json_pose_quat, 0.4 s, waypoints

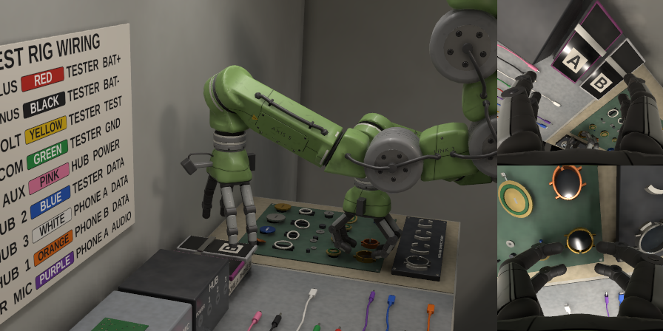R 298 83 825, 0 0 -100, -97 -22 0, 43, tips 18 -30 131, 18 29 130, -18 29 130, -18 -29 130. L 434 357 932, 1 0 -100, 88 -48 1, 126, tips 18 74 147, 18 -74 147, -18 -74 147, -18 74 147. Base. Camera -363 1279 1412, 61 -74 -29, -77 -64 2
{"right": {"position": [0.298, 0.083, 0.825], "rotation": [0.001, -0.782, 0.624, -0.001], "gripper": 0.043, "thumb": [0.018, -0.030, 0.131], "index": [0.018, 0.029, 0.130], "middle": [-0.018, 0.029, 0.130], "ring": [-0.018, -0.029, 0.130]}, "left": {"position": [0.434, 0.357, 0.932], "rotation": [0.003, 0.860, 0.510, 0.002], "gripper": 0.126, "thumb": [0.018, 0.074, 0.147], "index": [0.018, -0.074, 0.147], "middle": [-0.018, -0.074, 0.147], "ring": [-0.018, 0.074, 0.147]}, "base": [0.000, 0.000, 0.000]}

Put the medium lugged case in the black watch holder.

{"right": {"position": [0.297, 0.083, 0.811], "rotation": [0.002, -0.783, 0.622, -0.001], "thumb": [0.018, -0.029, 0.131], "index": [0.018, 0.030, 0.131], "ring": [-0.018, -0.028, 0.130]}, "left": {"rotation": [0.004, 0.860, 0.510, 0.003]}}
